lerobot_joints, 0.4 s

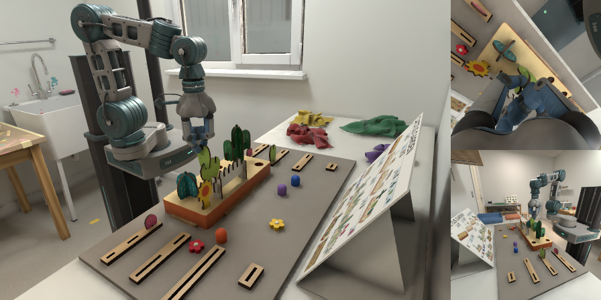R joints 56 -76 -13 127 1 67 -75, 390 -57 178, 0 -1 -100, -7 100 -1, 2, tips 0 -10 158, -23 0 96, 0 11 159, 16 0 125. Torso joints 545. Base. Camera 936 -580 477, -60 70 -39, 77 63 -6
{"j1.pos": 56.4, "j2.pos": -76.3, "j3.pos": -13.1, "j4.pos": 126.6, "j5.pos": 1.4, "j6.pos": 66.6, "j7.pos": -75.5, "grip.pos": 1, "thumb_x.pos": 0.0, "thumb_y.pos": -9.7, "thumb_z.pos": 158.3, "index_x.pos": -22.5, "index_y.pos": 0.0, "index_z.pos": 95.8, "middle_x.pos": 0.0, "middle_y.pos": 11.0, "middle_z.pos": 158.8, "ring_x.pos": 16.5, "ring_y.pos": 0.0, "ring_z.pos": 125.5, "t1.pos": 544.9, "forward.pos": 0.0, "left.pos": 0.0, "turn_left.pos": 0.0}

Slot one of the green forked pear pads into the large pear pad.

{"j1.pos": 56.5, "j2.pos": -76.3, "j3.pos": -11.8, "j4.pos": 129.7, "j5.pos": 1.2, "j6.pos": 62.1, "j7.pos": -75.3, "grip.pos": 0, "thumb_x.pos": 0.0, "thumb_y.pos": -5.9, "thumb_z.pos": 156.0, "index_x.pos": -23.3, "index_y.pos": 0.0, "index_z.pos": 98.7, "middle_x.pos": 0.0, "middle_y.pos": 3.3, "middle_z.pos": 154.9, "ring_x.pos": 19.9, "ring_y.pos": 0.0, "ring_z.pos": 121.0, "t1.pos": 544.9, "forward.pos": 0.0, "left.pos": 0.0, "turn_left.pos": 0.0}
